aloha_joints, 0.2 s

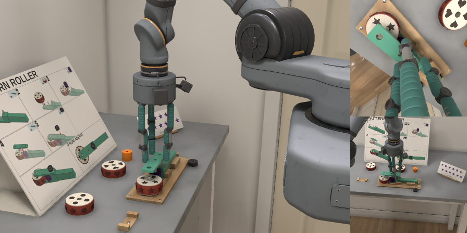R joints 28 5 43 118 -5 22 -129, 475 -254 79, 0 0 -100, 100 0 0, 44. Torso joints 821. Camera 150 730 519, 25 -91 -32, -96 -27 1
[0.487, 0.093, 0.751, 2.063, -0.093, 0.380, -2.248, 0.34, 0.821]

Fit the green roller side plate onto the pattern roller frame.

[0.486, 0.094, 0.764, 2.061, -0.090, 0.368, -2.244, 0.28, 0.821]
